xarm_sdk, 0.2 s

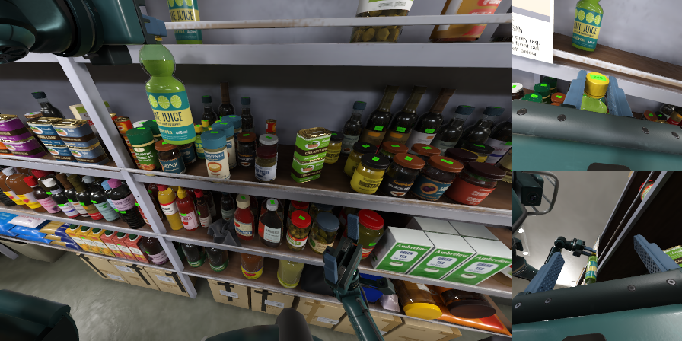R 358 -128 1114, 2 29 96, 84 -53 14, 105. L 440 252 1469, 100 5 0, 5 -100 1, 31. Base. Head 10 35. Camera 116 15 1439, 81 14 -57, 17 -98 0
right.set_servo_cartesian([357.7, -128.1, 1114.4, 8.3, -14.5, -124.6])
right.set_gripper_position(815)
left.set_servo_cartesian([440.0, 252.1, 1469.0, 71.5, -89.4, 111.3])
left.set_gripper_position(242)
base.move(0.0, 0.0, 0.0)
head.move(10.0, 35.0)

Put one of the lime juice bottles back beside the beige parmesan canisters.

right.set_servo_cartesian([357.5, -128.0, 1114.7, 8.3, -14.5, -124.6])
left.set_servo_cartesian([456.4, 267.6, 1437.5, 72.2, -89.4, 111.6])
left.set_gripper_position(0)
base.move(0.0, 0.1, 0.0)
